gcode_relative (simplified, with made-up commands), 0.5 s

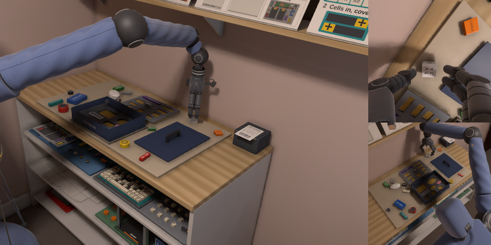R 975 -300 69, 0 0 -100, -68 -73 0, 62, tips 0 -43 177, 15 42 178, -15 42 178. Base. Camera 12 -1432 782, 55 69 -47, 80 -59 7

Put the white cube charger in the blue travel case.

G91 G1 X1.9 Y0.8 Z-21.1 A0.3 B0.1 C0.0 S44.5
M100 (thumb) 0.0 7.8 0.1
M100 (index) 0.0 -6.5 0.1
M100 (middle) 0.0 -6.5 0.1
